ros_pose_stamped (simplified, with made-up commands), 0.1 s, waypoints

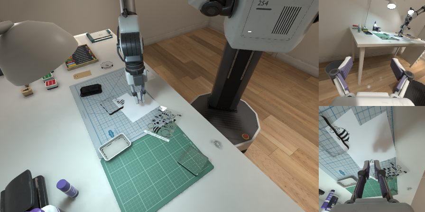R 485 -484 61, 13 6 -99, -50 87 -1, 12. L 637 367 90, 34 -94 -7, -93 -34 14, 96. Camera 934 -298 532, -66 -15 -73, -21 98 -1
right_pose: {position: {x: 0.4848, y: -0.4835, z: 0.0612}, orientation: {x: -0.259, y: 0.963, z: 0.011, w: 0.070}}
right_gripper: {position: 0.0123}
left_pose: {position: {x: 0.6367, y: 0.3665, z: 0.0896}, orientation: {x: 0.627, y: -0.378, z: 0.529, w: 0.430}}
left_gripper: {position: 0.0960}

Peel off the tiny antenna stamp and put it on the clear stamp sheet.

right_pose: {position: {x: 0.4772, y: -0.4551, z: 0.0609}, orientation: {x: -0.211, y: 0.975, z: 0.013, w: 0.067}}
right_gripper: {position: 0.0086}
left_pose: {position: {x: 0.6366, y: 0.3664, z: 0.0898}, orientation: {x: 0.626, y: -0.378, z: 0.529, w: 0.430}}
